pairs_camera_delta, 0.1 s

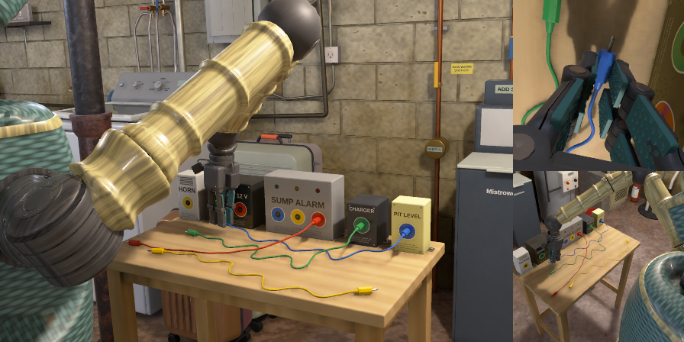R -91 122 1583, -2 96 27, 66 -19 72, 13. Camera 507, -5 -97 -22

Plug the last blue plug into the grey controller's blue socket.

position x=+15 y=-18 z=-28 rotation rx=+0.7 ry=+15.9 rz=+3.6 grip=-13
